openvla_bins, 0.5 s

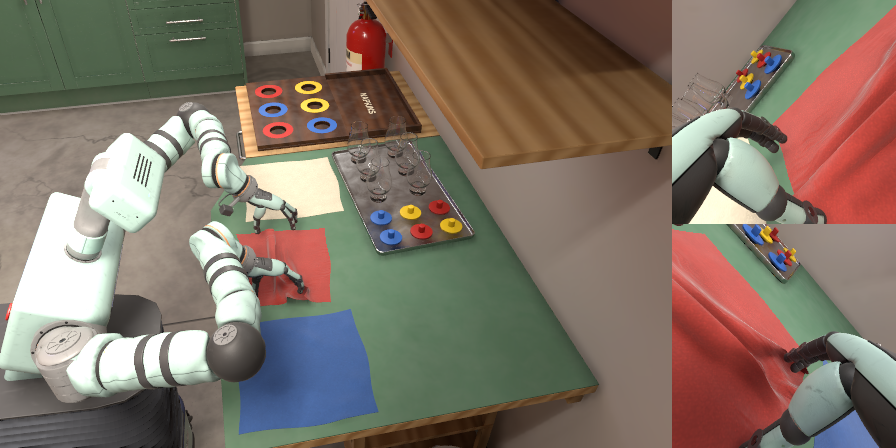R -128 145 1256, 11 74 66, 98 -19 5, 81, tips 12 -10 103, 18 89 104, 3 88 106. L -146 9 1386, 6 75 66, -98 15 -8, 71, tips 13 3 104, 18 -82 105, 3 -81 105. Base. Camera 943, 0 -76 -65

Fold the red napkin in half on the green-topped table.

127 125 125 130 140 114 255 128 130 128 128 128 128 128 129 128 130 132 130 129 133 122 255 128 133 127 128 123 127 128 123 128 128 128 128
